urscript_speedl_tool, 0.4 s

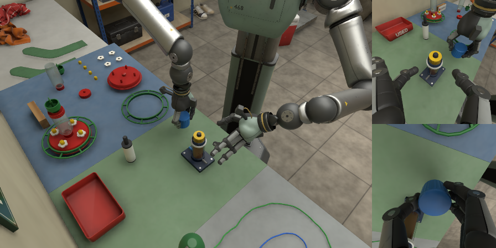R -14 775 686, 1 100 1, 46 -1 89, 51, tips 0 -33 144, 23 28 146, 0 35 147, -23 26 146. L 111 683 540, -80 58 19, 22 -1 97, 71, tips 0 48 145, 23 -100 132, 0 -40 147, -23 -100 132. Base. Camera 862, 0 76 65, 100 0 0

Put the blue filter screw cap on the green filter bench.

speedl(in_tool([0.001, 0.001, 0.123, -0.01, -0.01, 0.68]), a=5) # right
rq_move(183) # right
set_thumb([0.000, 0.000, 0.000]) # right
set_index([0.000, 0.000, 0.000]) # right
set_middle([0.000, 0.000, 0.000]) # right
set_ring([0.000, 0.000, 0.000]) # right
speedl(in_tool([0.002, 0.002, 0.038, 0.00, 0.00, 0.00]), a=5) # left
rq_move(115) # left
set_thumb([0.000, -0.004, 0.000]) # left
set_index([0.000, -0.003, -0.001]) # left
set_middle([0.000, 0.000, 0.000]) # left
set_ring([0.000, -0.003, 0.000]) # left
set_base([0.000, 0.000, 0.000])
